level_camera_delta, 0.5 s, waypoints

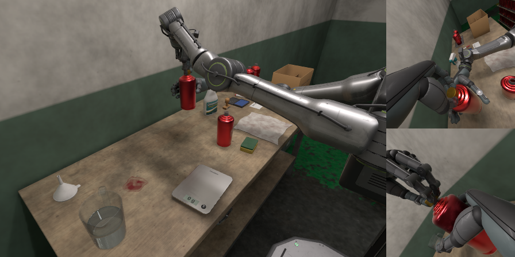R -35 388 978, -30 0 -96, -96 0 30, 103, tips 18 -5 148, 25 116 149, 5 116 149, -15 117 145, -33 105 129. L -27 305 1011, 0 100 0, -32 0 -95, 21, tips 18 -34 147, 29 -73 149, 7 -73 148, -12 -51 66, -26 -50 61. Camera 677, 0 53 85, 100 0 0

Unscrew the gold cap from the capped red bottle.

R500500500500500500487t500506500i500492500m500491500r500490500l500498501 L501498500500500500484t504465487i497520493m499517493r500500500l501501501
